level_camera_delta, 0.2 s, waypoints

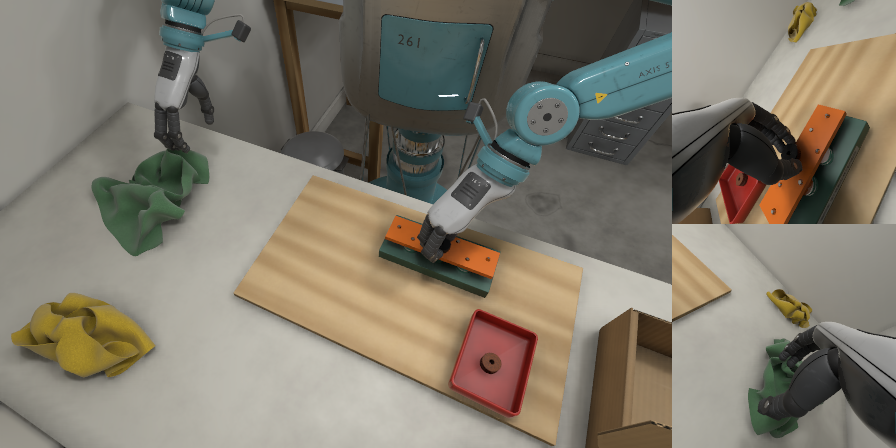R -272 463 524, -1 100 2, -46 1 -89, 60, tips 15 9 125, 21 84 125, 4 84 126. L 138 511 311, 1 100 0, 77 0 64, 20, tips 15 -29 124, 24 -64 126, 6 -64 125. Base. Camera 592, -4 83 56, 100 5 0

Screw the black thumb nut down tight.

R500500500500500500501t500499500i500501500m500500500 L501500499501534500485t501486496i498509497m500506498 B500500500
